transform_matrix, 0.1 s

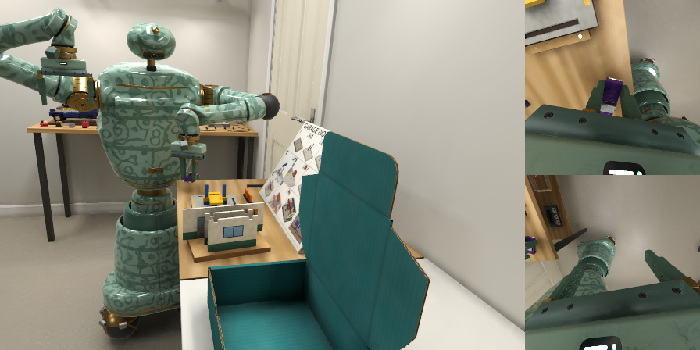R 340 -268 296, 0 0 -100, 0 -100 0, 110. L 393 80 49, -1 0 -100, -58 -81 1, 29. Base. Camera 1501 -170 410, -86 42 -29, 42 91 6
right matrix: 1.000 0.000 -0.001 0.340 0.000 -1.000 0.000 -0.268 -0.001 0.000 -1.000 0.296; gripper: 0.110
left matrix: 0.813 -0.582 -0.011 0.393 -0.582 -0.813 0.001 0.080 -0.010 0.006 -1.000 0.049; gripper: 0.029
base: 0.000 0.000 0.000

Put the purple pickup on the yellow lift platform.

left matrix: 0.706 -0.708 -0.012 0.402 -0.708 -0.706 0.003 0.082 -0.010 0.006 -1.000 0.057; gripper: 0.023
